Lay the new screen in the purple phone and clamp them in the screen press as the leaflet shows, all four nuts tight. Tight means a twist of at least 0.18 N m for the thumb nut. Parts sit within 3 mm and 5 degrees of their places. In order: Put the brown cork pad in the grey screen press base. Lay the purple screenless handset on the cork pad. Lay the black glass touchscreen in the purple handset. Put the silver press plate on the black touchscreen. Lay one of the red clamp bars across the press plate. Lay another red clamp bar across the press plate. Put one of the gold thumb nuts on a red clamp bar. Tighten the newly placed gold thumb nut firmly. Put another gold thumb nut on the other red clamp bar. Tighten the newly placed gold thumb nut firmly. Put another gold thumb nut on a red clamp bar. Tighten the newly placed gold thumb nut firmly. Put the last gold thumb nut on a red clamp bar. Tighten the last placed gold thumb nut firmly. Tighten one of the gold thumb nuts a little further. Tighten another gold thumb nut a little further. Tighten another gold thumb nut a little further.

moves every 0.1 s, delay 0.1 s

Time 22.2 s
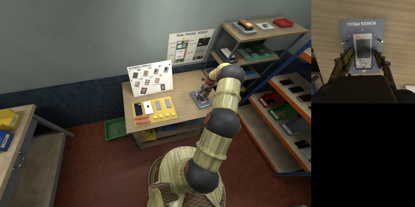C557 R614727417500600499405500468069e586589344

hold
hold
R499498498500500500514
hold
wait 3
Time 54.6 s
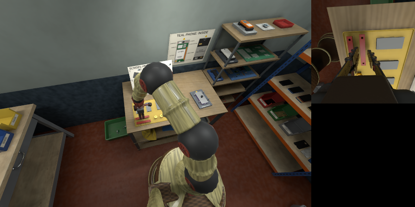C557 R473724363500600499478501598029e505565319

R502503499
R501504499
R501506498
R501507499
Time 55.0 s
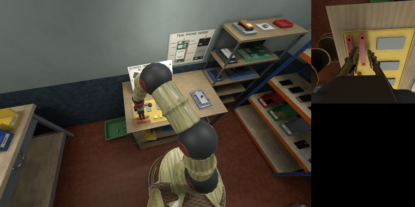C557 R473725363500600499478501598029e505567320

R502505499
hold
hold
hold
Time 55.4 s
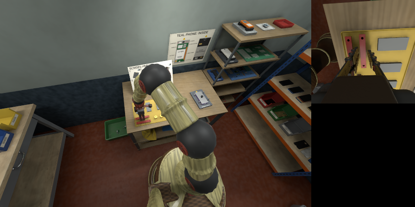C557 R473728363500600498478502598029e504569321

hold
hold
R502499499
R503499499
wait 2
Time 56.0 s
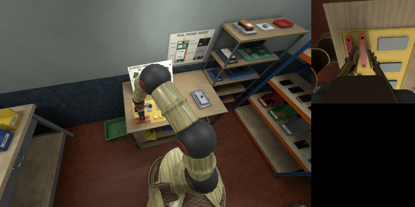C557 R474728363500600499478501598029e504569321

hold
R501498499501500500484
hold
hold
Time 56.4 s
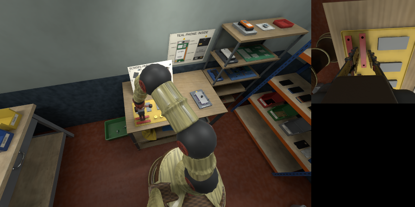C557 R474728363500600499478501598029e504568321

hold
Re496501509
hold
hold
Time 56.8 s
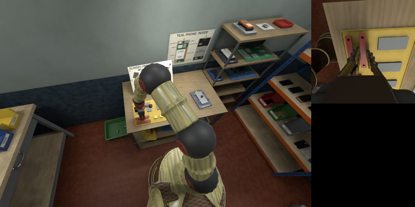C557 R474728363500600499478501598020e504568321

R501498499500500500493
R501498499500500500504
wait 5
R501487499
R503474500
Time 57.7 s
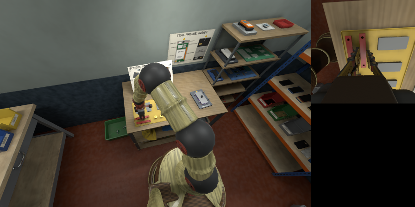C557 R474728363500600499478501598019e504568321

R512462505
R524460510500499500500
R539470518
R549485522499499500500
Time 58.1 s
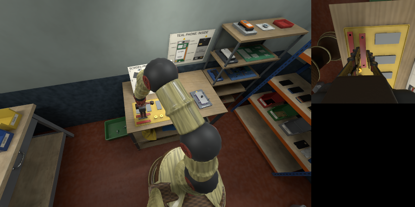C557 R478716365500600500477500597019e510559317

R555497524
R555499525500499499500
R555499524501499499500
R556498524501499499500
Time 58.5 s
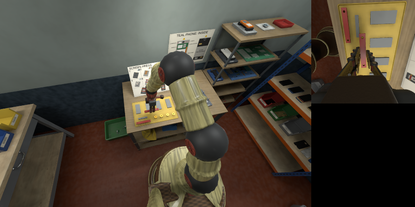C557 R498713375499600498476501597019e522557321

R556498524
R556498525501499499500
R555499524
R555499524500499499500
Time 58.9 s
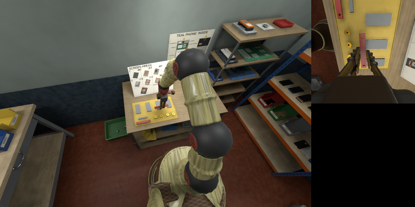C557 R519713385499600499475501597019e534558326

R555499525500499499500
R556499525501498499500
R556499525
R556499524501499499500
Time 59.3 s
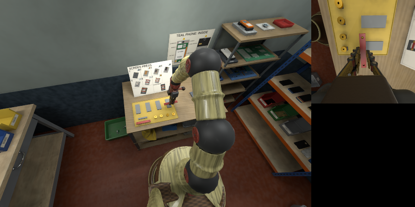C557 R540713395499600499473501596019e545561331

R555499524500499499500
R555498524
R555498525501499499500
R555499524501499499500
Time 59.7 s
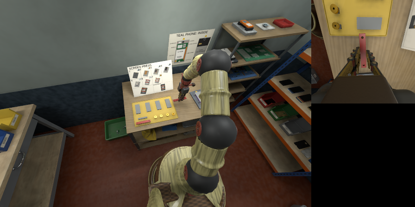C557 R562713405499600499472501596019e557566335

R554499524
R554499524500499499500
R554498524
R554498524501499499500
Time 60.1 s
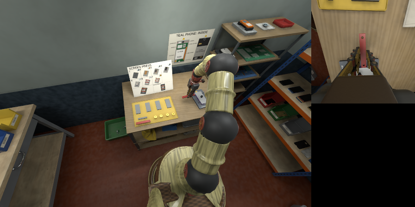C557 R583713415499600499471501596019e568573340

R553499523501499499500
R550500522501499499500
R540503518501499499500
R528505512
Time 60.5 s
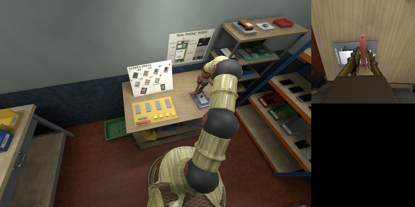C557 R604713425499600498469501595019e579583344

R513504505
hold
hold
hold
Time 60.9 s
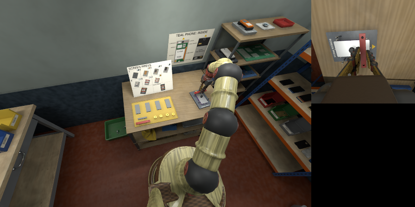C557 R612716428500600499469501595019e582588345

hold
hold
hold
R498498500
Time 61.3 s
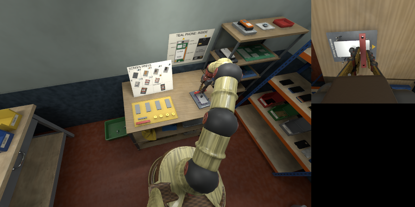C557 R612715428500600499469501595019e583588346

hold
hold
hold
R499501498
